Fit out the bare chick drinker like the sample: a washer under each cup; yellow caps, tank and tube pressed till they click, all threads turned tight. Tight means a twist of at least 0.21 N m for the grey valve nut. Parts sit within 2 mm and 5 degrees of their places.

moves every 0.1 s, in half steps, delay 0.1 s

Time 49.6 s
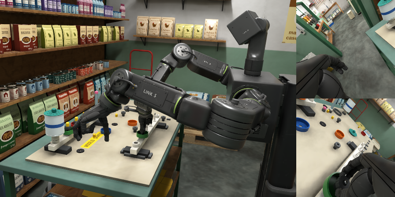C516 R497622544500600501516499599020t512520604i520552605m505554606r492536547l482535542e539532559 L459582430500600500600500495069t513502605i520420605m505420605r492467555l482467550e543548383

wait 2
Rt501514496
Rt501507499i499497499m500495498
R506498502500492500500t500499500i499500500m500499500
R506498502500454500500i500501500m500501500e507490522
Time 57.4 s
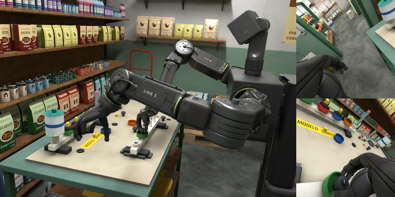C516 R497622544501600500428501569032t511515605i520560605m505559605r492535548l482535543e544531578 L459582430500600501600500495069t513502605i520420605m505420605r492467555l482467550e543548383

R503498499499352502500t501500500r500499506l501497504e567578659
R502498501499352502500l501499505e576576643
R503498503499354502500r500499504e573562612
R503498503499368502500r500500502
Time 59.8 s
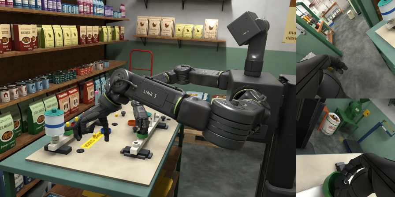C516 R497622543500600501536501407026t512519605i520557606m505558605r492534555l482533550e550562597 L459582430500600500600500495069t513502605i520420605m505420605r492467555l482467550e543549383

R503498499500502500500t500499500i500494500m500495500
R503498499500504500500i500494500m500495500
R502498501500538500500t501504499i500498499m500499499
R501500503500580500500t501513497i499496498m500497498r500500499l500500499e540482547
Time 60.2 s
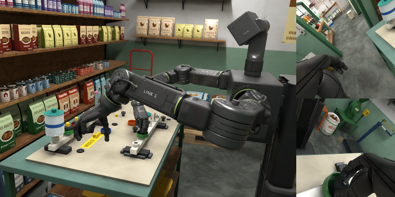C516 R497622542500600501532501405023t512518605i520552606m505553605r492534555l482533550e550562598 L459582429500600501600500495069t513502605i520420605m505420605r492467555l482467550e543549383

R500500504500618500500t502520495i499493497m500494497r500500497l500500498
R501498503499636502500t502522494i498490497m500491497e554440553
R502498501499628504500t502521494i498488496m500490496r500500498l501500498
R500498500497610503500r500500498l501500498e521408506
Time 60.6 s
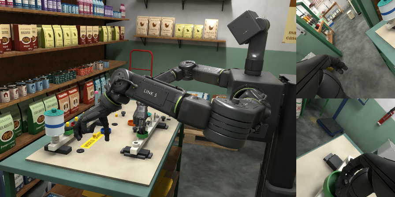C516 R497622543501600502466503406020t512522604i520553605m506554605r492534552l482533548e558554607 L459582430500600500600500495069t513502605i520420605m505420605r492467555l482467550e543548383

R500498500497592503500r499500498
R502498501497582501500m499490496r499500498l500500498e493406467
R504498501498580499500e498452484
R504498501498584499500t503521493r500501498l500500498e502510505
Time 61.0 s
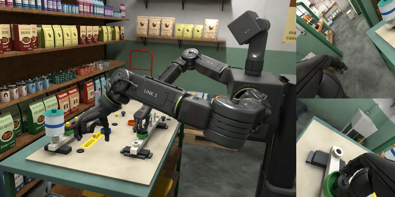C516 R497622543501600501426502433019t512521604i521552605m505554605r491534550l482533546e559539603 L459582429500600500600500495069t513502605i520420605m505420605r492467555l482467550e543548383

R501498503497588501500
R501498503499602504500
R500498504500620504500r500501498l500501499e469542481
R501496503501638503500e446526451
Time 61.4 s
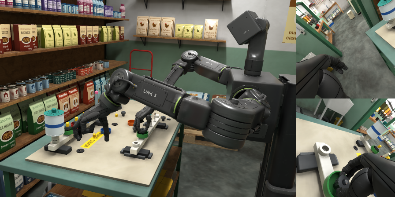C516 R497622543501600500402501480019t512522604i521553605m505555605r492535548l482533544e558546605 L459582430500600500600500495069t513502605i520420605m505420605r492467555l482467550e543548383

R501498503501646503500e430494419
R501498503501648503500e422462386
R503498503502648501500r500501499l500501499e424432357
R505498504504650501500e434422337
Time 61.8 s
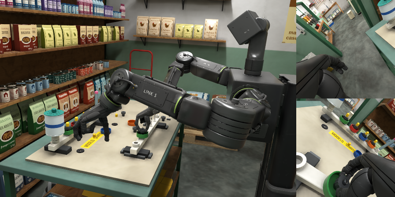C516 R497622543501600499418501557019t512522604i521552605m505554605r492536547l482534543e547542590 L459582430500600500600500495069t513502605i520420605m505420605r492467555l482467550e543548383

R505498504504650500500e449430332
R505496504504650500500e463450340
R505496504502648501500e472476361
R504496501502616501500e483492399
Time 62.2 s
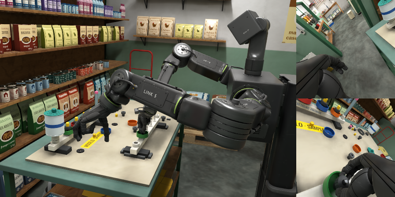C516 R497623544501600500486500599019t512521604i521552605m505554605r492536547l482535543e540532565 L459582429500600501600500495069t513502605i520420605m505420605r492467555l482467550e543548383

R504496501502572501500
hold
R504496500
Rt505521493
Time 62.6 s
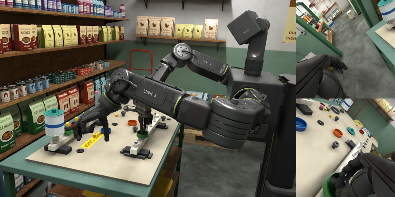C516 R497622544500600500518499598019t512521604i520552605m505554605r492536547l482535543e539532558 L459582430500600500600500495069t513502605i520420605m505420605r492467555l482467550e543548383

hold
Rt503514497i498493498m500493498
R504498501499498502500t500503499i500498499m500498499
R504498501497486501500t499499500i500500499m500501500e501502513
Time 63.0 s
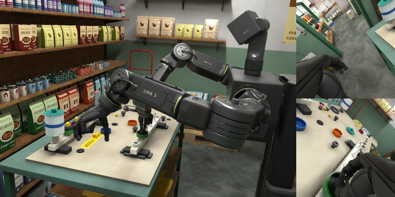C516 R497622543500600501517499598021t513521604i521553605m505554605r492536547l482535543e539532558 L459582430500600500600500495069t513502605i520420605m505420605r492467555l482467550e543548383

R503498503497446501500t499499500i500501500m500501500e507490531
R501498503500402500500t499498500i500501500m500502500e515480549
R502498501500370500500t499498500i500502500m500503500e523478569
R504500500500356500500t499495500i500508500m500507500r500500501l500500501e528500605
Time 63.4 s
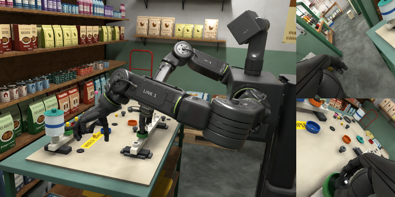C516 R497622544500600500476500597026t512517604i521555605m505557605r492536547l482535543e541530564 L459582429500600501600500495069t513502605i520420605m505420605r492467555l482467550e543548383

R503498499500354500500t500495500r500497503l501498503e536522634
R503500499497352501500t501498500i499506500m500504500r500499504l500499503e546542648
R501498498497352501500t501501500r500498504l501498503e559566658
R503498499497352501500r500499505l500499504e571566650
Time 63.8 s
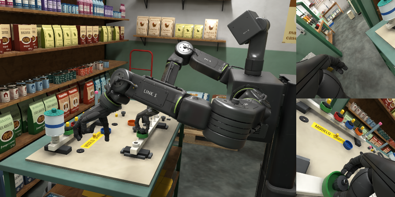C516 R497622543501600500413501549036t512514604i520563605m505563605r492534551l482533546e547534586 L459582430500600501600500495069t513502605i520420605m505420605r492467555l482467550e543548383

R503498499499352504500e574566629
R504498501499358504500r500501503e569548599
R504498501499376504500r500500501l501500501
R502498501499396504500r500500501
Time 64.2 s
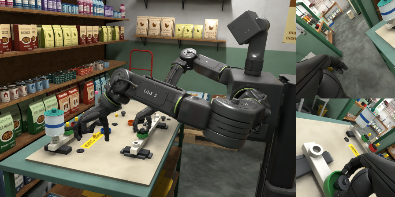C516 R497623543502600501404502473035t513515604i520563605m505563605r492534555l482533549e558542603 L459582430500600500600500495069t513502605i520420605m505420605r492467555l482467550e543548383

R502498501497412501500l500500501e504466491
R499498502497420501500e500480494
R497496501499424504500
R497496501499424504500
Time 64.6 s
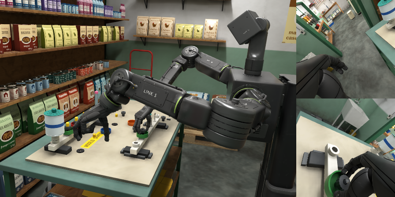C516 R497622543501600501427501432035t513515604i520563605m505563605r492534555l482533550e559539603 L459582429500600501600500495069t513502605i520420605m505420605r492467555l482467550e543548383

R502498501499422502500
R506498502498404499500
R506498500498384499500e473594487
R507498498496364499500
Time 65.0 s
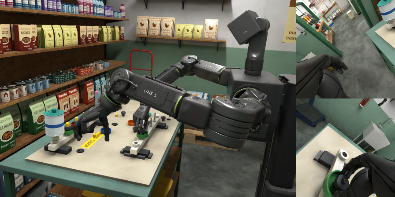C516 R497622543501600502468502405035t513515604i520563605m505563605r492534555l482533550e558554607 L459582430500600500600500495069t513502605i520420605m505420605r492467555l482467550e543548383

R505498498496356500500e437556435
R505496498496384500500
R505496498497428501500
R504496500
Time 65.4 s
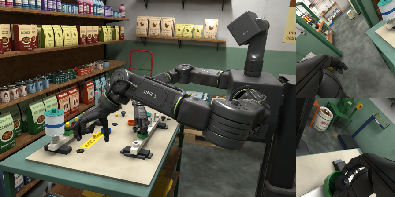C516 R497622543500600500534500406035t513515604i520563605m505563605r492534555l482533550e550562598 L459582430500600500600500495069t513502605i520420605m505420605r492467555l482467550e543549383

hold
R504500501500498500500
hold
hold
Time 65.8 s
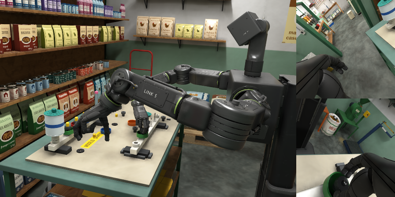C516 R498622543500600500538500407035t513515604i520563605m505563605r492534555l482533550e549562597 L459582430500600500600500495069t513502605i520420605m505420605r492467555l482467550e543549383

Rt500504500i500496500m500496500
R501498503502500501500t500505500i500495500m500495500
Rt500505500i500495500m500495500
R503498503502502501500t500505500i500495500m500495500
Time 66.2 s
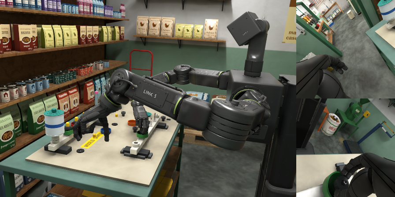C516 R497622543500600500538500407027t513519605i520558605m505558605r492534555l482533550e549562597 L459582430500600500600500495069t513502605i520420605m505420605r492467555l482467550e543549383

Rt500499500i500495500m500495500
R504498501500510500500t500499500i500495500m500495500
R502498501500546500500t500505499i500499500m500498499
R501500503500588500500t501514497i499495498m500495497r500500498l501501499e545480550 Le497496503
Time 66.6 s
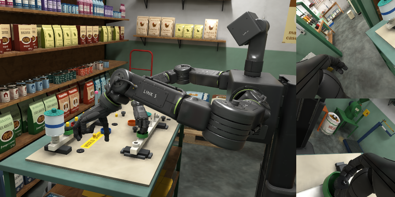C516 R497622542500600501531501405023t512519605i520555606m505555606r492534555l482533550e550561598 L459582429500600501600500495069t513502605i520420605m505420605r492467555l482467550e543549383

R500500504499624502500t502522494i499492497m499492496l501500498
R501498503499636502500t503523492i498490496m499491496r500500497l501500498e552434548
R502496501497622503500t504521493i498488496m499490496l500500498
R503496499497602503500r500500498l500500498
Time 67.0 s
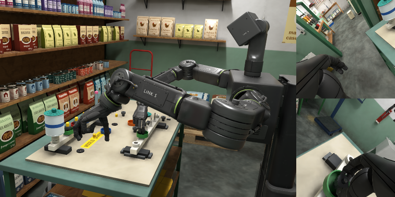C516 R497622543500600502464502407019t511523604i520555605m505554604r492534553l483533548e559553606 L459582430500600500600500495069t513502605i520420605m505420605r492467555l482467550e543548383

R501498498497584503500r500500498l500500498e500394472
R503498499497576501500r500500498e488392453
R504498500498574499500m500492497r500500498l500501498e489424461
R504498500498572499500e500488496
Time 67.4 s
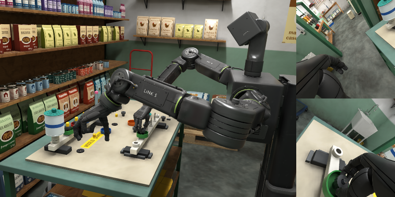C516 R497622543500600501427501432019t512522604i520554605m504553604r492533550l482533546e558537602 L459582430500600500600500495069t513502605i520420605m505420605r492467555l482467550e543548383

R503498499498572499500t504522493r500501498l500501498e506544524
R502498501499576502500
R501496503499596502500
R499496502501620503500
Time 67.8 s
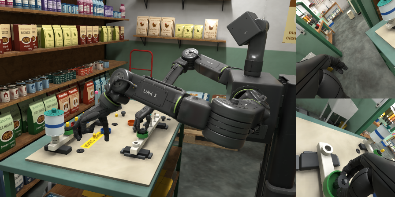C516 R497622543501600501405501468019t511523604i520554605m504553605r492534548l482534544e559544605 L459582430500600500600500495069t513502605i520420605m505420605r492467555l482467550e543548383

R499496502501638503500r499501499l500501499e445528449
R500498500501646503500e429488412
R502498501501648503500e422450375
R502498501501650503500e427426350
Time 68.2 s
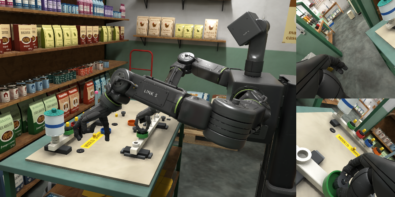C516 R497623543501600499409502542019t510522604i520554605m504553605r491535547l482535543e549544594 L459582430500600500600500495069t513502605i520420605m505420605r492467555l482467550e543548383

R501496503504650501500e439422335
R501496503504650500500e453434332
R500496504504650500500e465460347
R501496503502646501500t507522493r500501499e475484370
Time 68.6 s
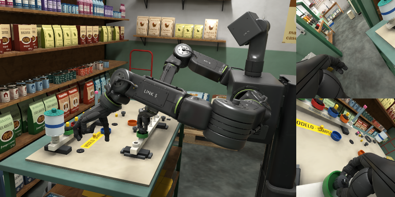C516 R497623544501600500469501595019t510522604i520554605m504553604r491535547l482535543e541533569 L459582429500600501600500495069t513502605i520420605m505420605r492467555l482467550e543548383

R501496503501610503500
Re492502450
R501496503500526500500
hold
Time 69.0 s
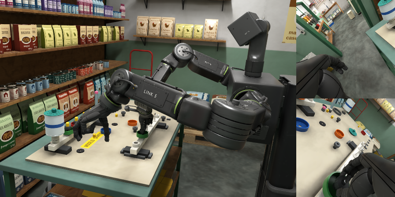C516 R497622544499600500516500599019t510521604i520553605m504552605r491536547l482535543e539532558 L459582430500600500600500495069t513502605i520420605m505420605r492467555l482467550e543548383

R499496502501504498500
hold
Rt508523492m501493497
R501496503
Rt505513497i499494499m500496499
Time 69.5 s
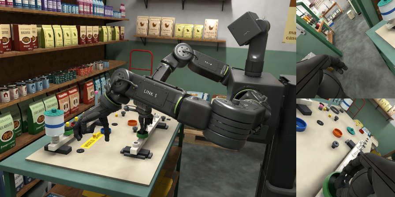C516 R497622543499600500517500598019t510522604i520554605m505553605r491536547l482535543e539532558 L459582430500600500600500495069t513502605i520420605m505420605r492467555l482467550e543548383

R501498503499500497500t500501500i500499500m499499500
R501498503499478497500t500499500i500501500m499501500e501502513
R501500503499436497500t500499500i500501500
R502500501499394497500t501499500i500503500m500502500
R504500500499368497500t501499500i500503500m500503500e523480573
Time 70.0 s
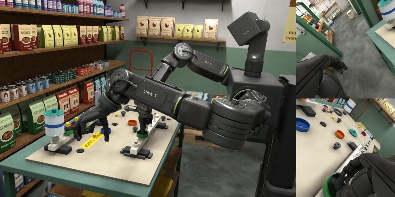C516 R497622544500600500499500600024t509518605i520555605m504554605r491536547l482535543e540530561 L459582430500600500600500495069t513502605i520420605m505420605r492467555l482467550e543548383

R505498498498356499500t501496500i500507500m500508500r500500501l500500501e528508616
R505498498498354499500t502496499m501507500r500498505l500498504e534526640
R503498497497352501500t502498499m501505500r500499504l500499503e546552657
R501498496499352502500t502500500i500502500r500499506l501499505e558568660
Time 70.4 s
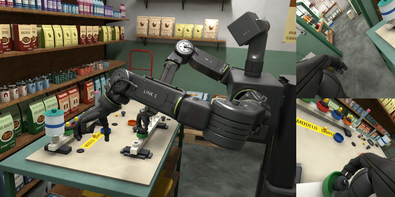C516 R497622544502600500429501570035t511514604i520562605m504562605r492535550l482534545e546532580 L459582430500600501600500495069t513502605i520420605m505420605r492467555l482467550e543548383

R501498498499352502500t501501500l501499503e570574651
R502498501499352504500r500499504e573568627
R503498503497360501500t500501500r500500502l500500501e565550594
R503498503497376503500r500500501l500500501e549528562
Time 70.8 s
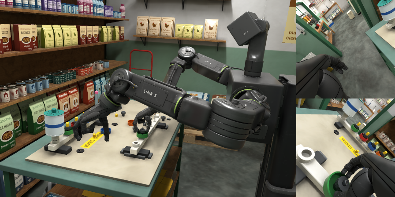C516 R497623543502600501400502496035t513515604i520563605m505563605r492534555l482533549e556542601 L459582430500600501600500495069t513502605i520420605m505420605r492467555l482467550e543548383

R503498503497392501500l500500501
R501498503497404503500e513496511
R497496501497408503500
R497496501497410503500
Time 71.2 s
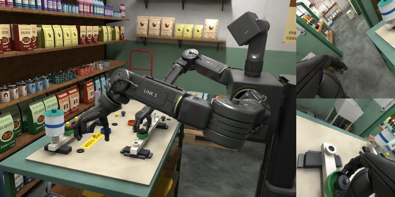C516 R497623543502600501421502439035t513515604i520563605m505563605r492534555l482533550e560543605 L459582430500600500600500495069t513502605i520420605m505420605r492467555l482467550e543548383

R500498500497406501500
R504498501497390501500
R506498500496372500500e463588475
R507498498496358500500
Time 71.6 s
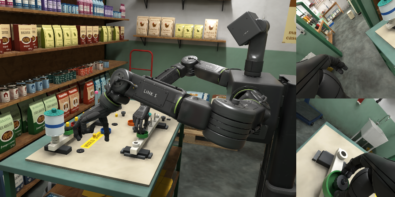C516 R497623543501600502464502407035t513515604i520563605m505563605r492534555l482533550e558557606 L459582430500600500600500495069t513502605i520420605m505420605r492467555l482467550e543548383

R506498496494360500500
R506498496496396500500
R505498498498440499500
R504498501500476500500
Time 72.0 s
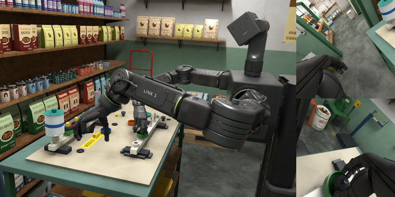C516 R497622543501600500532499405035t513515604i520563605m505563605r492534555l482533550e550564598 L459582430500600500600500495069t513502605i520420605m505420605r492467555l482467550e543548383

hold
hold
R502498501
Rt500505500i500495500m500495500
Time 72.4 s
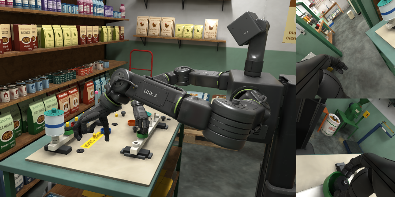C516 R497622543501600500537499407035t513515604i520563605m505563605r492534555l482533550e549564597 L459582430500600500600500495069t513502605i520420605m505420605r492467555l482467550e543548383

R502498501501502503500
Ri500495500m500495500
Rt500499500i500495500m500495500
Ri500495500m500495500
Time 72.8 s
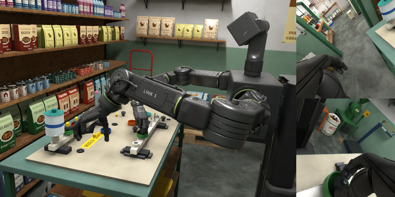C516 R497622543500600500537500407026t513519604i520557605m505557605r492534555l482533550e550564597 L459582430500600500600500495069t513502605i520420605m505420605r492467555l482467550e543548383

Ri500495500m500495500
R504500501500524500500i500499500m500495500e511490515 Le497496503
R501500503500568500500t500508499i500497499m500497499r500500499
R500500504500608500500t501514497i499494498m500495497r500500497l500500498
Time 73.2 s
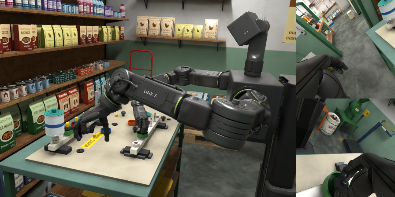C516 R497622542500600501531501405024t513517604i520554606m505553606r492534555l482533550e551562600 L459582429500600501600500495069t513502605i520420605m505420605r492467555l482467550e543548383

R500498504499634502500t502520495i499491497m500492495l501500498e559446559
R501498503499636502500t502519494i498490496m500490495
R501498503497622503500t502519494i498489496m500489495r500500498l501501498
R501498503497608503500r500500498e513406494
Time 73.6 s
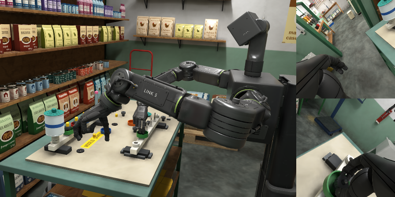C516 R497623543500600503463503407020t513521604i520554605m506554605r492534553l482533548e559552607 L459582430500600500600500495069t513502605i520420605m505420605r492467555l482467550e543548383

R504498501497598503500r500500498l500500498e504434489
R504498500497596501500r500500498l500500498e506486502
R504498501497598501500e503536510
R501496503497608503500r500500498l500500498
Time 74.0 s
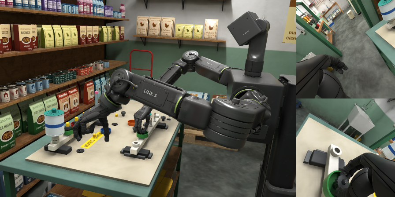C516 R497623543501600502420502440020t512521604i520553605m506554605r492534550l482534545e560546607 L459582429500600501600500495069t513502605i520420605m505420605r492467555l482467550e543548383

R500496504499624504500
R500496504499638504500e449526455
R501496503499646504500m499488495r500501499l500501499e428488421
R501496503500648504500e417444387 Le495504502
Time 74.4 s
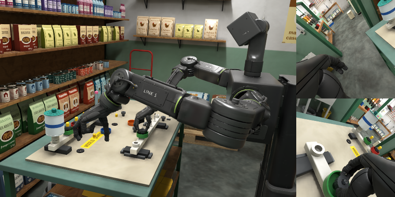C516 R497623543501600500400501504020t512521604i520553605m506554605r492534548l482534544e555551602 L459582430500600500600500495069t513502605i520420605m505420605r492467555l482467550e543548383

R503496503501648503500e417420359
R503496503504650501500e428414343
R503496503504650501500t504519495r500501499l500501500e443422337
R505496504504650500500e457438340
